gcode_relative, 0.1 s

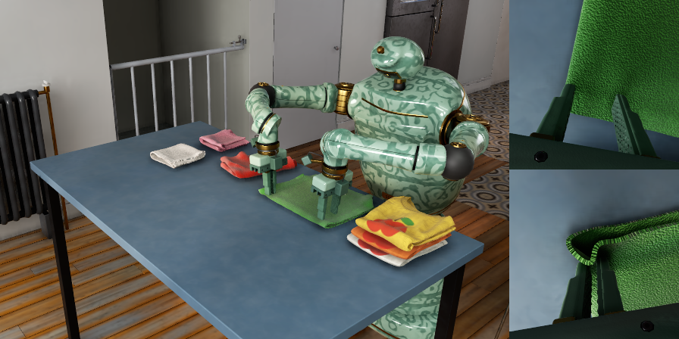R 612 -118 820, 0 10 -100, -100 0 0, 8. L 606 113 837, -2 -11 -99, -100 1 2, 40. Base. Camera 1642 1023 1553, -59 -70 -40, -76 65 0

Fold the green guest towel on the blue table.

T1 G91 G1 X0.0 Y0.0 Z0.0 A0.0 B0.0 C0.0 S7.4
T2 G91 G1 X0.1 Y0.2 Z-3.1
